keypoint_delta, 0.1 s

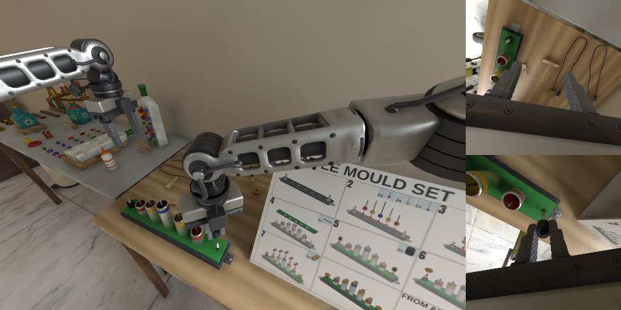R -40 355 202, 0 100 0, 94 0 34, 18. L -317 236 433, 0 100 0, 25 0 97, 64. Base. Camera 1245, 0 58 82, 100 0 0

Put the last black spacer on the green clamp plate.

R501513499517501507483501495 B500500500
